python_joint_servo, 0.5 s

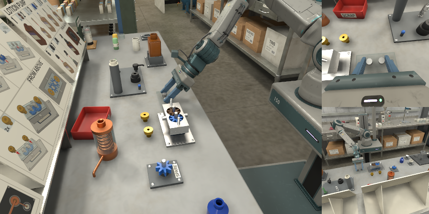R joints 75 62 67 125 -133 32 -100, 585 -148 826, 69 3 -72, 5 -100 0, 55. Torso joints 461. Base. Camera 681 594 1296, -8 -81 -57, -99 13 -4
arm.servo_j([1.303, 1.087, 1.166, 2.187, -2.313, 0.551, -1.738])
arm.gripper.move(0.055)
torso.move(0.461)
base.move(0.000, 0.000, 0.000)

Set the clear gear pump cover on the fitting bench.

arm.servo_j([1.305, 1.086, 1.166, 2.188, -2.314, 0.550, -1.737])
arm.gripper.move(0.068)
